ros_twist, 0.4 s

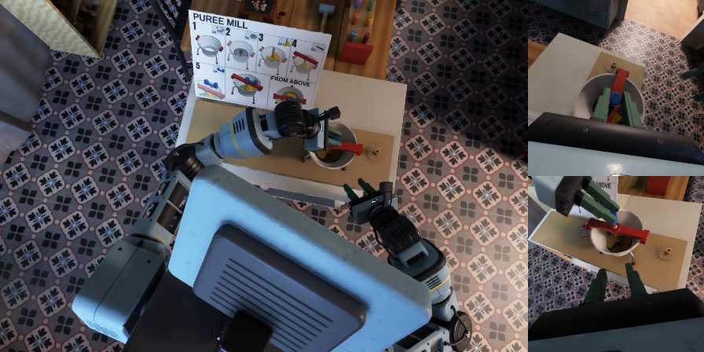R 483 -160 195, 51 48 -71, 69 -73 0, 34. L 598 -68 182, 24 -68 -69, -95 -33 0, 21. Base. Camera 265 27 1073, 17 7 -98, 38 -93 0

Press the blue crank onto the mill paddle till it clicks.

right_twist: {linear: {x: 0.000, y: 0.000, z: 0.000}, angular: {x: 0.00, y: 0.00, z: 0.00}}
right_gripper: {position: 0.034}
left_twist: {linear: {x: 0.001, y: 0.001, z: -0.035}, angular: {x: 0.00, y: 0.00, z: 0.00}}
left_gripper: {position: 0.000}
cmd_vel: {linear: {x: 0.000, y: 0.000}, angular: {z: 0.000}}
